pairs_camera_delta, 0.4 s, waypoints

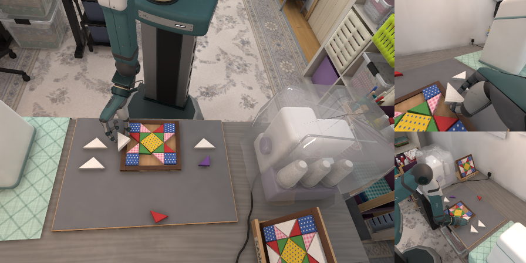R -260 17 822, 25 87 43, -80 43 -41, 13, tips 15 27 124, 15 68 125, 7 44 68. Base. Camera 782, 14 -54 -83

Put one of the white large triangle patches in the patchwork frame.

position x=-1 y=+3 z=+6 rotation rx=+1.7 ry=-1.7 rz=+0.0 grip=-13 thumb thumb_x=+0 thumb_y=+3 thumb_z=-1 index index_x=+0 index_y=-3 index_z=-1 middle middle_x=+0 middle_y=+0 middle_z=+0 | base forward=+0 left=+0 turn_left=+0.0
